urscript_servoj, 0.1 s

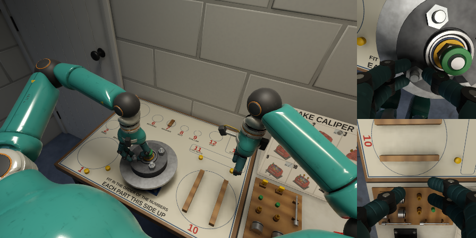R joints 115 88 -58 117 114 -105 59, 420 -265 212, -1 0 -100, 100 3 -1, 28, tips 0 -23 145, 12 22 147, -12 22 146. L joints 126 58 -75 128 -72 87 25, 356 70 131, 0 1 -100, 30 -95 -1, 14, tips 0 15 145, 12 -15 146, -12 -16 146. Torso joints 375. Base. Camera 21 -227 710, 68 28 -67, 42 -91 5
servoj([1.9993, 1.5401, -1.0048, 2.0367, 1.9857, -1.8305, 1.0240]) # right
rq_move(199) # right
set_thumb([0.000, -0.023, 0.145]) # right
set_index([0.012, 0.022, 0.147]) # right
set_middle([-0.012, 0.022, 0.146]) # right
servoj([2.2038, 1.0171, -1.3044, 2.2356, -1.2584, 1.5214, 0.4407]) # left
rq_move(228) # left
set_thumb([0.000, 0.015, 0.145]) # left
set_index([0.012, -0.015, 0.146]) # left
set_middle([-0.012, -0.016, 0.146]) # left
set_torso([0.375])
set_base([0.000, 0.000, 0.0000])

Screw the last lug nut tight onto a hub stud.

set_middle([-0.012, 0.021, 0.146]) # right
servoj([2.2031, 1.0172, -1.3038, 2.2355, -1.2586, 1.5219, 0.4420]) # left
rq_move(255) # left
set_thumb([0.000, 0.010, 0.143]) # left
set_index([0.012, -0.011, 0.145]) # left
set_middle([-0.012, -0.012, 0.145]) # left
